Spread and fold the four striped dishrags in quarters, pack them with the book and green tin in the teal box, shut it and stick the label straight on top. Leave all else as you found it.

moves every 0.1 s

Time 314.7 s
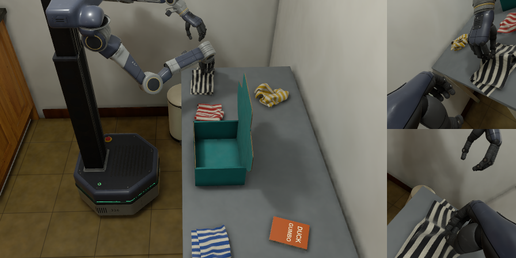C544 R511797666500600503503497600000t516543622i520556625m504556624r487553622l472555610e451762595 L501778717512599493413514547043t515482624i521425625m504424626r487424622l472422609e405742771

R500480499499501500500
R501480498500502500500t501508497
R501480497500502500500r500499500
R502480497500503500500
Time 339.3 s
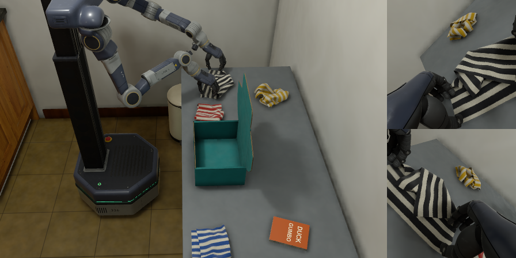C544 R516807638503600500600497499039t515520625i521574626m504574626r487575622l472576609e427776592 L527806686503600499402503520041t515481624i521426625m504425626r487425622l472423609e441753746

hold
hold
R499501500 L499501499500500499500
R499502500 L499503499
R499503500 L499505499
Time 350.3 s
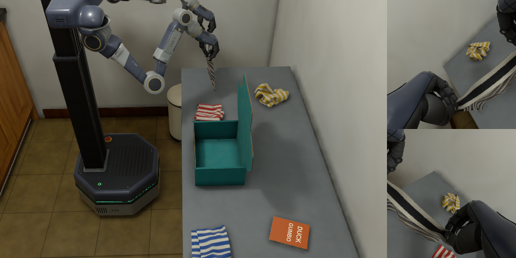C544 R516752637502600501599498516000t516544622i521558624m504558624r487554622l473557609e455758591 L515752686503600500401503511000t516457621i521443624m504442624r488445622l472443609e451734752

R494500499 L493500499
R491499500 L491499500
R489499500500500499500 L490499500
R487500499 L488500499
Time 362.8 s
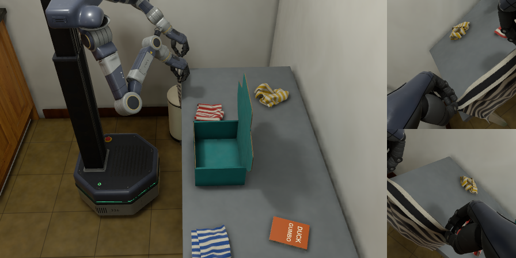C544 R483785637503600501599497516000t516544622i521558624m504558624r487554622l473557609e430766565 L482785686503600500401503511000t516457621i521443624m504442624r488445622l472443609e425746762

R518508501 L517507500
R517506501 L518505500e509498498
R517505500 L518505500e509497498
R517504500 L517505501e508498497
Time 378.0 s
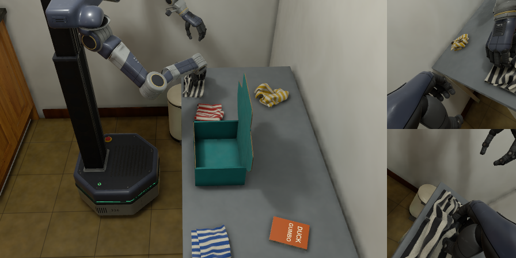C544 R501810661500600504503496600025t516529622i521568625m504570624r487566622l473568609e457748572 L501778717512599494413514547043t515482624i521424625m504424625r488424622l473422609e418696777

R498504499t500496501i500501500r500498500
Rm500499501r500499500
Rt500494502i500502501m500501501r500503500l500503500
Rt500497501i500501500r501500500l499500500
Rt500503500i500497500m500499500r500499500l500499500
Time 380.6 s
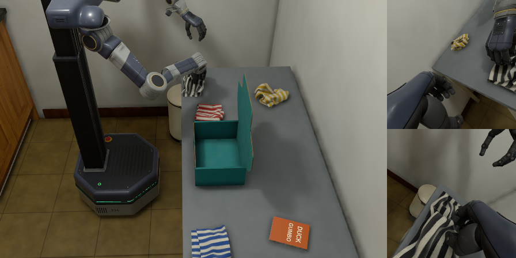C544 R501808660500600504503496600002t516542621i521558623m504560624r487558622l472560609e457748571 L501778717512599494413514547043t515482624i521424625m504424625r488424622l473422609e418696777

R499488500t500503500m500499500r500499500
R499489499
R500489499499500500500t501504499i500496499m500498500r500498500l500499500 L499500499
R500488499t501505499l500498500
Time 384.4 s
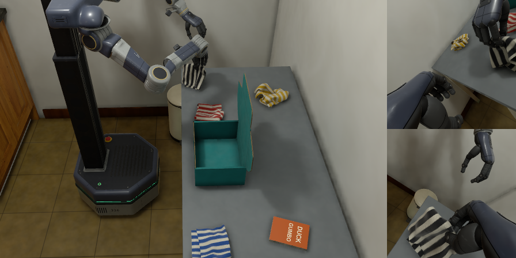C544 R503786661500600503505497600000t516543622i521558625m504558624r487554622l472556609e462737568 L501778717512599494413514547043t515482624i521424625m504424625r488424622l473422609e418696777

R505491497500505500500
R506488496500506500500
R507486496500508499500
R509485495500510499500
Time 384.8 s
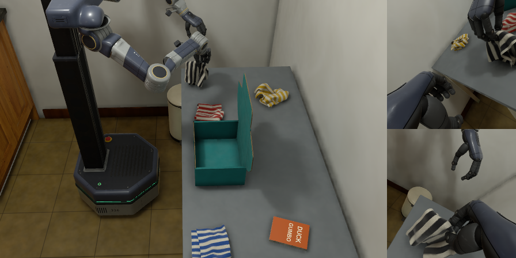C544 R506781659501600503516497599000t516543622i521558625m504558624r487554622l472556609e462735567 L501778717512599494413514547043t515482624i521424625m504424625r488424622l473422609e418696777

R511486493501511500500
R513488492501512500500
R515491491501513500500
R516493489500514500500
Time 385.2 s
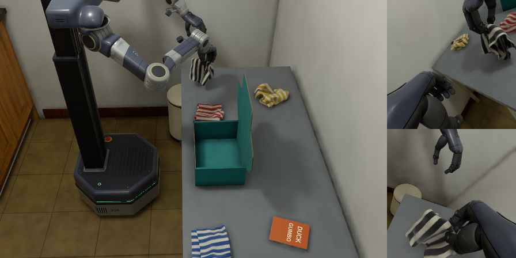C544 R512776656501600504534496594000t516543622i521558625m504558624r487554622l472556609e462732564 L501778717512599494413514547043t515482624i521424625m504424625r488424622l473422609e418696777

R517495487500514499500e500493494
R518496486501514499500e499494494
R518496484501514500500
R519496484500514500500
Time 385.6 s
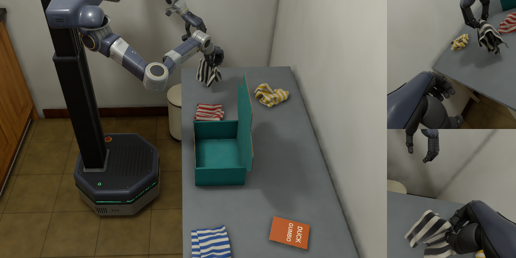C544 R521774649502600505554495584000t516543622i521558625m504558624r487554622l472556609e462730562 L501778717512599494413514547043t515482624i521424625m504424625r488424622l473422609e418696777

R519497483500513499500
R519497482501513499500
R519497482501514499500
R519497482500514499500e501495498
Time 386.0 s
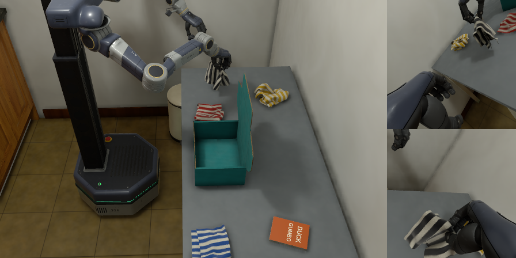C544 R530773642504600505570494571000t515543622i521558625m504558624r487554622l472556609e461729560 L501778717512599494413514547043t515482624i521424625m504424625r488424622l473422609e418696777

R519498482500513499500e502494499
R520498482501513499500e501497500
R519499482501513499500e501498501
R518500483500514500500
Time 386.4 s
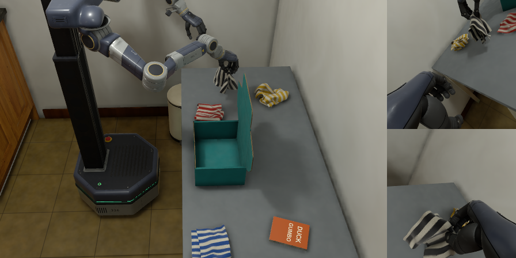C544 R539773634506600504583493555000t515543622i521558625m504558624r487554622l472556609e461727559 L501778717512599494413514547043t515482624i521424625m504424625r488424622l473422609e418696777

R518500483500514499500
R518500484500513499500
R518501484501513499500
R518501484501514498500
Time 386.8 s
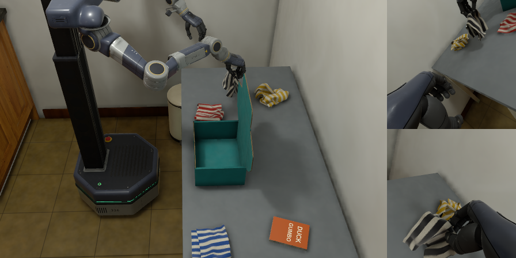C544 R548774627508600504593491536000t515543622i521558625m504558624r487554622l472556609e462727561 L501778717512599494413514547043t515482624i521424625m504424625r488424622l473422609e418696777

R517502483500514498500
R517503484500513499500e505496506
R518504484500513498500
R518504484500513498500
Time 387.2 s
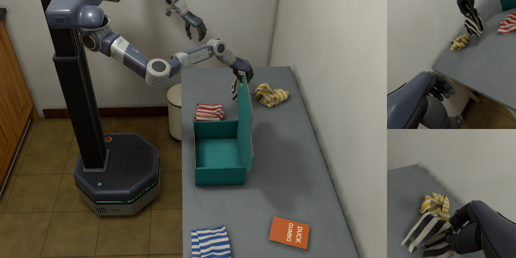C544 R556776619511599502598489516000t515543622i521558625m504558624r487554622l472556609e464726563 L501778717512599494413514547043t515482624i521424625m504424625r488424622l473422609e418696777

R516504484500513498500
R515504485500512498500
R513505487500511499500
R512504489500509499500
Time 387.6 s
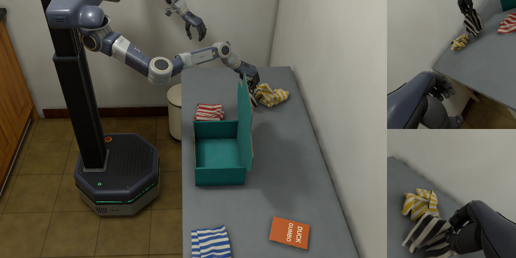C544 R563778613512599500599488499000t515543622i521558625m504558624r487554622l472556609e466727567 L501778717512599494413514547043t515482624i521424625m504424625r488424622l473422609e418696777

R510503490500508498500
R507503492500507498500m501497499
R505502494500505499500
R504501495500504500500
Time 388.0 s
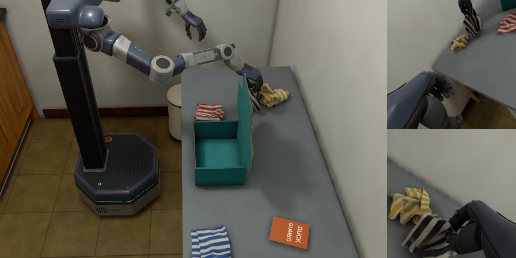C544 R567779610514599499598486489000t515543622i521558625m504558624r487554622l472556609e467727570 L501778717512599494413514547043t515482624i521424625m504424625r488424622l473422609e418696777

R502500497
hold
hold
hold
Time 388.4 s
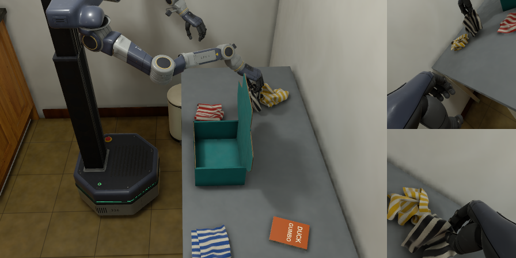C544 R568779609514599499598486488000t515543622i521558625m505558624r487554622l472556609e467727570 L501778717512599494413514547043t515482624i521424625m504424625r488424622l473422609e418696777

hold
hold
hold
hold
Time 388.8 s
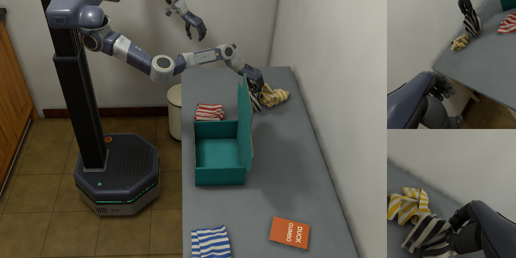C544 R568779609514599499598486488000t515543622i521558625m505558624r487554622l472556609e467727570 L501778717512599494413514547043t515482624i521424625m504424625r488424622l473422609e418696777

hold
hold
hold
hold
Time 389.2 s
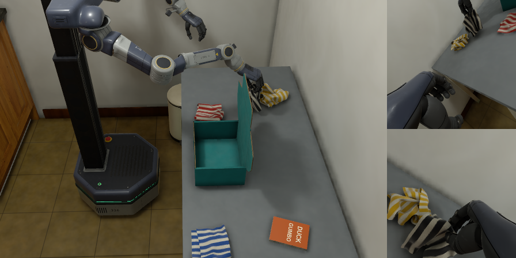C544 R568779609514599499598486488000t515543622i521558625m505558624r487554622l472556609e467727570 L501778717512599494413514547043t515482624i521424625m504424625r488424622l473422609e418696777

hold
hold
hold
hold
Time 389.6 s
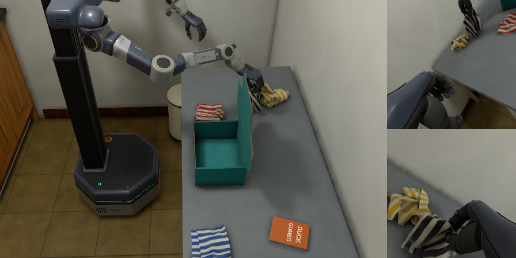C544 R568779609514599499598486488000t515543622i521558625m505558624r487554622l472556609e467727570 L501778717512599494413514547043t515482624i521424625m504424625r488424622l473422609e418696777

hold
hold
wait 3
R498501499500500499500
R497504499
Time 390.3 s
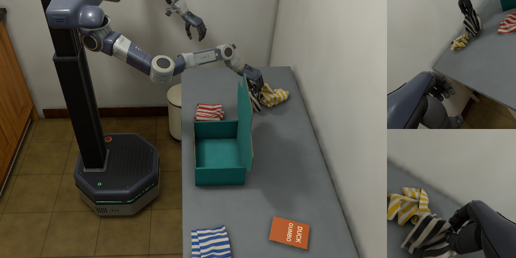C544 R567780609515599499598485488000t515543622i521558625m505558624r487554622l472556609e467727570 L501778717512599494413514547043t515482624i521424625m504424625r488424622l473422609e418696777

R496506499500500498500
R495508499
R494510498500500497500e497504496
R493512498500500496500
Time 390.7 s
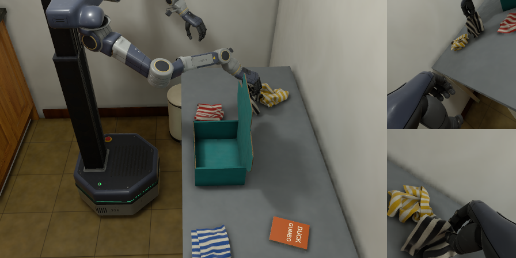C544 R566784609518598498598482488000t515543622i521558625m505558624r487554622l472556609e466730568 L501778717512599494413514547043t515482624i521424625m504424625r488424622l473422609e418696777

R492513499499500496500
R491513500499499496500
R490512499500500496500
R489512499500500496500
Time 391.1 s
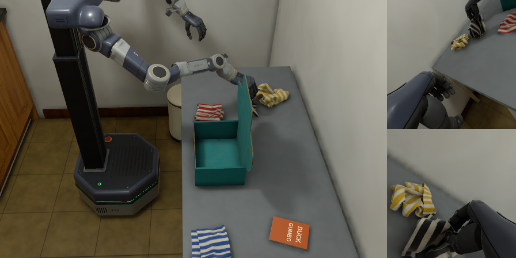C544 R562790609524597498596476489000t515543622i521558625m505558624r487554622l472556609e462734566 L501778717512599494413514547043t515482624i521424625m504424625r488424622l473422609e418696777

R489512500499500495500
R488512500499500495500
R487512500500500495500
R487511501500500495500
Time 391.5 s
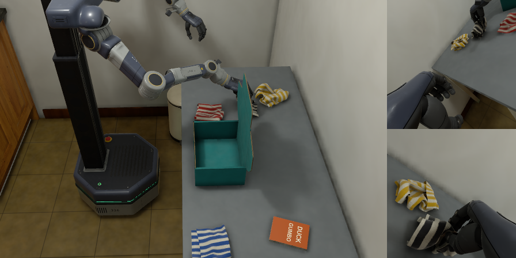C544 R557796609532595497594468489000t515543622i521558625m505558624r487554622l472556609e457741563 L501778717512599494413514547043t515482624i521424625m504424625r488424622l473422609e418696777

R487510501499500495500
R487510500499500495500e490511497
R487511499500500496500
R487510500500500496500
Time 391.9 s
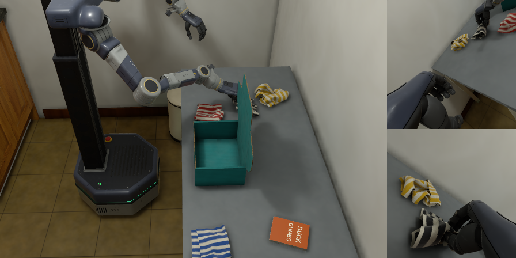C544 R552800610538592496592462489000t515543622i521558625m505558624r487554622l472556609e452747562 L501778717512599494413514547043t515482624i521424625m504424625r488424622l473422609e418696777

R486510500500500495500
R486509500499500495500
R486508501499500495500
R487508501500500495500
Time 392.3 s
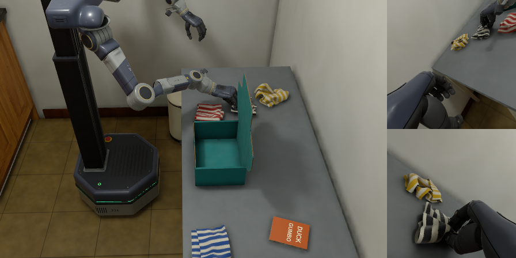C544 R547804610545589495588454490000t515543622i521558625m505558624r487554622l472556609e445754561 L501778717512599494413514547043t515482624i521424625m504424625r488424622l473422609e418696777

R488507500500500496500
R490505500499500497500
R492503500500500497500
R494502501500500498500e497502500
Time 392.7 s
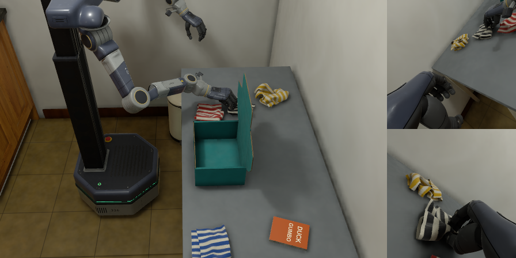C544 R543806610550587495586450490000t515543622i521558625m505558624r487554622l472556609e440758562 L501778717512599494413514547043t515482624i521424625m504424625r488424622l473422609e418696777

hold
hold
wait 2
R498499499
Rt501505499i500495499m500498500
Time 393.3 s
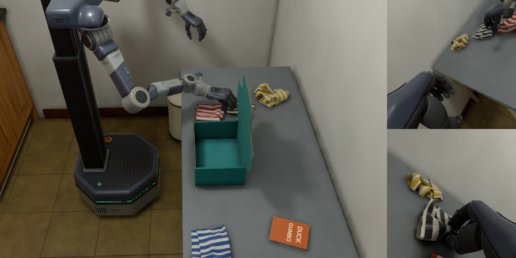C544 R543806610550587494586450490000t515543622i521558625m505558624r487554622l472556609e440758561 L501778717512599494413514547043t515482624i521424625m504424625r488424622l473422609e418696777

R498499499t501498500i500499499m500501500r500504500l500504500
R498499499t500487502i500507501m499508501r500511500l499510500
R498499499t500483502i500510500m499510500l501510500
R498499500t499487502i500508501m500507501r500509500l500508500
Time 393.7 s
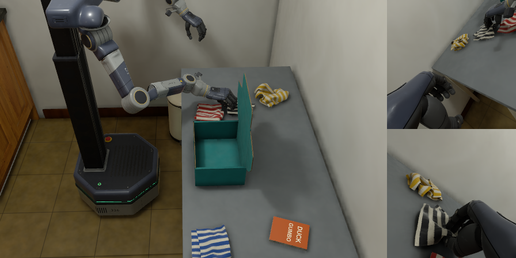C544 R542806610550587494586450490017t515532624i521563625m504565625r487563622l472565609e439758561 L501778717512599494413514547043t515482624i521424625m504424625r488424622l473422609e418696777

R498499500t500490500i500508500m500507500r500509500l501509500
Rt500494500
Rl500505500
hold
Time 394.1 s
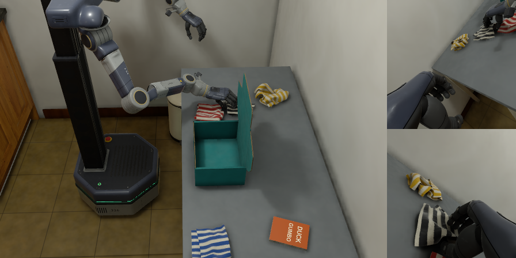C544 R542806610550587494586450490034t515522624i521571625m504572625r487572622l472574609e439758561 L501778717512599494413514547043t515482624i521424625m504424625r488424622l473422609e418696777

hold
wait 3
R496498499i500501500l500501500
R493496500t500498500i500502500m500502500r500502500l500502500
R491493500i500502500
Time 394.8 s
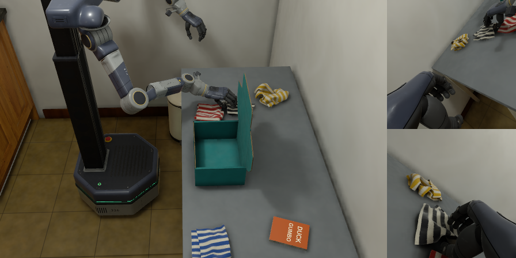C544 R540805610550587494586450490036t515521624i521573625m504573625r487573622l472575609e438758560 L501778717512599494413514547043t515482624i521424625m504424625r488424622l473422609e418696777

R490491500t500497500i500502500m500502500r500502500l500502500
R490488501t500498500
R492485501500500501500i500502500m500502500r500502500l500502500
R495482502501499503500i500501500e507489492
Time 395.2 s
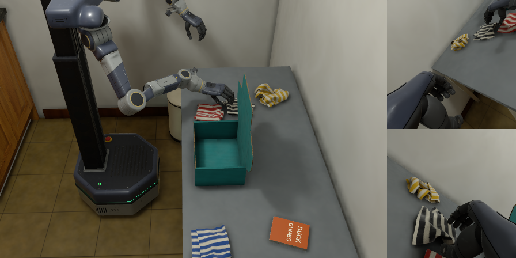C544 R537799611549587495587451490041t515519624i521575625m504575625r487575622l472577609e436758558 L501778717512599494413514547043t515482624i521424625m504424625r488424622l473422609e418696777

R497480501501498505500t500499500i500501500
R498480501500498506500
R498481502500498506500
R500483504501497506500
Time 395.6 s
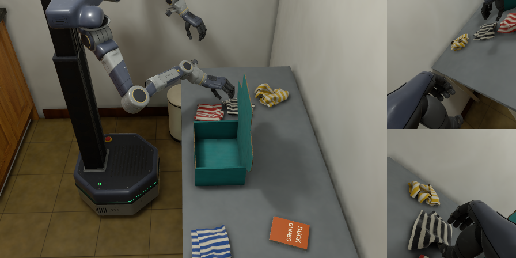C544 R536791612541591497591459493042t515518624i521575625m504575625r487576622l472578609e440752554 L501778717512599494413514547043t515482624i521424625m504424625r488424622l473422609e418696777

R503484504501498506500
R506485504500498505500
R509486505500497505500
R512487505500496506500e519479502
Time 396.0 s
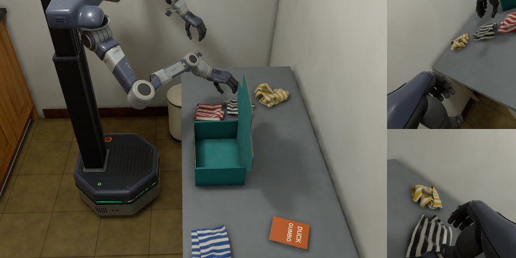C544 R539785615533595499594467496042t515518624i521575625m504575625r487576622l472578609e447745554 L501778717512599494413514547043t515482624i521424625m504424625r488424622l473422609e418696777

R514487505500496505500e520478504
R514489506500497504500
R513491506500497504500
R511493504501498503500
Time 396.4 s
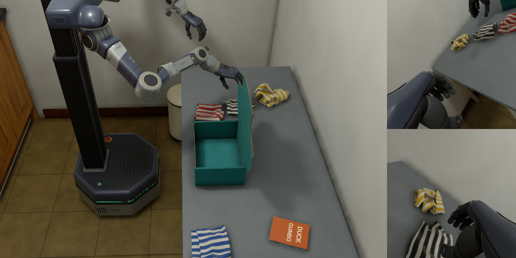C544 R546781617526597500597474501042t515518624i521575625m504575625r487576622l472578609e454737556 L501778717512599494413514547043t515482624i521424625m504424625r488424622l473422609e418696777

R507494503501499502500
R503497501500499501500
hold
hold
hold
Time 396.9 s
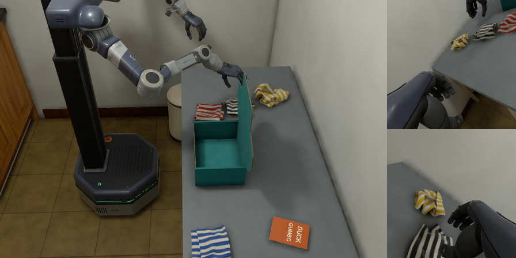C544 R547780618524597501597476502042t515518624i521575625m504575625r487576622l472578609e456735557 L501778717512599494413514547043t515482624i521424625m504424625r488424622l473422609e418696777

B501499503
B506498513
B513496527
B519494541
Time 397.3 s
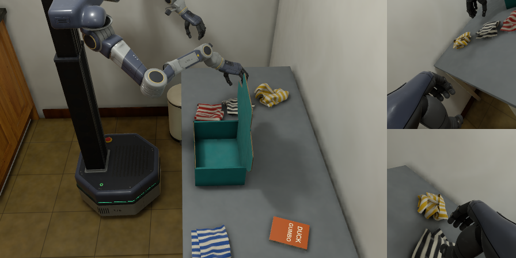C544 R551780624525597502597475506042t515518624i521575625m504575625r487576622l472578609e463735559 L500778721513599494411514544043t515482624i521424625m504424625r488424622l473422609e416696777

B524492552
B528491561
B531490567
B532490571
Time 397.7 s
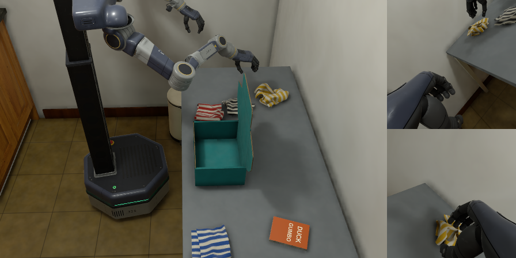C544 R566780652524597506594476524042t515518624i521575625m504575625r487576622l472578609e490735573 L499778738513599497405513527043t515482624i521424625m504424625r488424622l473422609e404696778

B532490572
B532490569
R498499500 B530490564
B525492556
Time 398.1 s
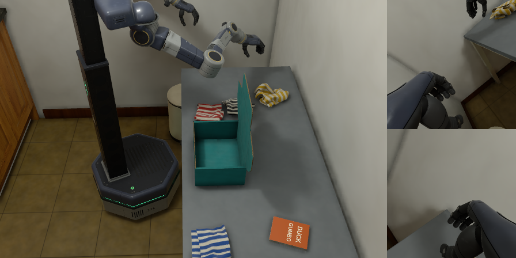C544 R576780688522597511587475543042t515518624i521575625m504575625r487576622l472578609e519735594 L492778758514599499401514506043t515482624i521424625m504424625r488424622l473422609e391696777

B520494545
B515495533
B509496520
hold
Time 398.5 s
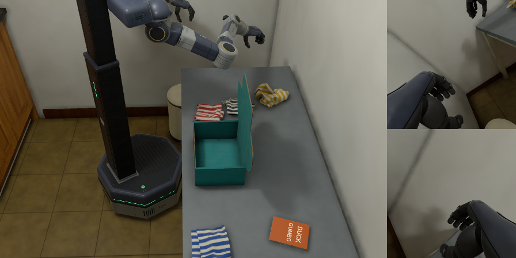C544 R578780707521597513582476552042t515518624i521575625m504575625r487576622l472578609e532735608 L487778768514599501401514495043t515482624i521424625m504424625r488424622l473422609e384696775

hold
hold
hold
hold
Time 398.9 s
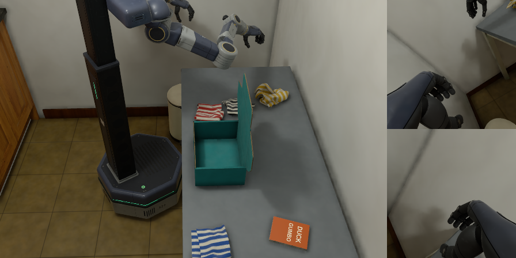C544 R577780707521597513582475552042t515518624i521575625m504575625r487576622l472578609e532735607 L487778767514599501401514495043t515482624i521424625m504424625r488424622l473422609e384696775

hold
hold
hold
R501499495500502500500
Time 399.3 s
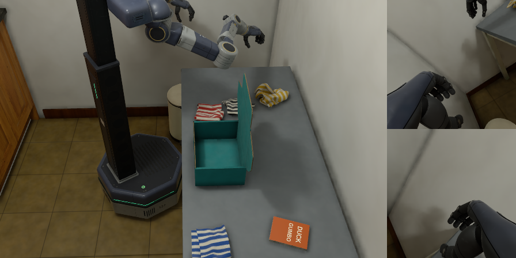C544 R578780707521597513582475552042t515518624i521575625m504575625r487576622l472578609e532735608 L487778767514599501401514495043t515482624i521424625m504424625r488424622l473422609e384696775

R503499492500504500500
R505500489500506501500
R506500485499508501500
R508499481499510501500
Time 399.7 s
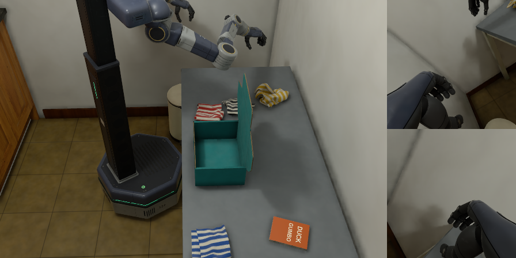C544 R580780702521597511586477545042t515518624i521575625m504575625r487576622l472578609e531736606 L487778767514599501401514495043t515482624i521424625m504424625r488424622l473422609e384696775

R509499479499511502500
R510500476499513502500e500499497
R512500474499515502500e500499497
R513500474499515502500e500499498
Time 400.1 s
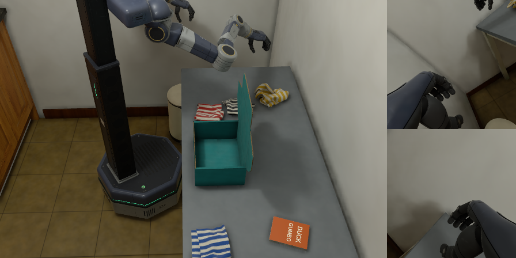C544 R585780692519598506594480527042t515518624i521575625m504575625r487576622l472578609e531736604 L487778767514599501401514495043t515482624i521424625m504424625r488424622l473422609e384696775

R512501475499515502500e500499498
R512500475500515502500e500499499
R512500475500515502500
R512501475500515502500
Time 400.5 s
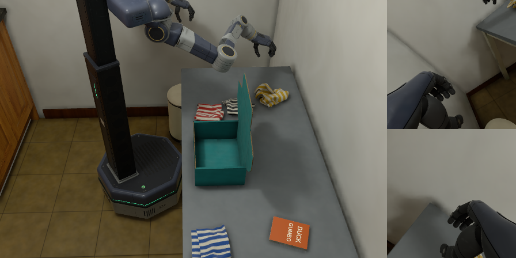C544 R590781681517599501598483505042t515518624i521575625m504575625r487576622l472578609e530736603 L487778767514599501401514495043t515482624i521424625m504424625r488424622l473422609e385696775

R512501476500515502500
R512501476500514502500
R511501476500514502500e502497502
R512502476500515502500
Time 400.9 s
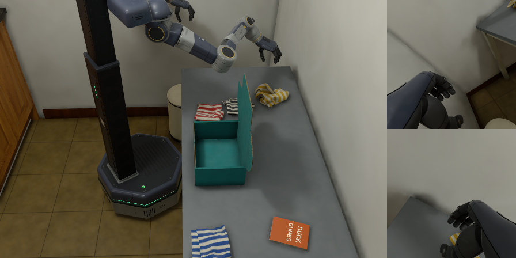C544 R595782670513599498597486482042t515518624i521575625m504575625r487576622l472578609e530736603 L487778767514599501401514495043t515482624i521424625m504424625r488424622l473422609e384696775

R512503477500515502500
R512505478500515502500
R512507478501515502500
R512508478501515502500
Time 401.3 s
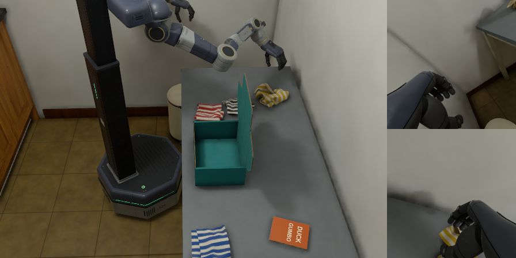C544 R601784660509600496591490460042t515518624i521575625m504575625r487576622l472578609e531736605 L487778767514599501401514495043t515482624i521424625m504424625r488424622l473422609e384696775

R511509478501515502500
R511510479501515501500e502497507
R510511479501514501500
R509510481501513501500
